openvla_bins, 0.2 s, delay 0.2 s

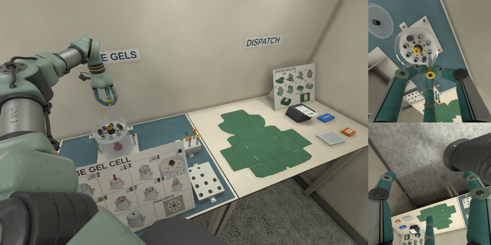R 541 217 59, 0 76 65, -84 -35 41, 142, tips 0 -82 147, 71 41 147, -71 41 147. L -355 -98 726, 0 76 65, -32 -61 72, 12, tips 0 15 146, 11 -6 146, -12 -7 146. Base. Head 33 40. Camera 1549, 0 -76 -65

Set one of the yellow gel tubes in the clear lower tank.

128 128 128 128 128 128 255 128 128 128 128 128 128 128 128 128 128 136 135 128 128 128 0 128 128 128 128 128 128 128 128 128 128 128 128 128 128
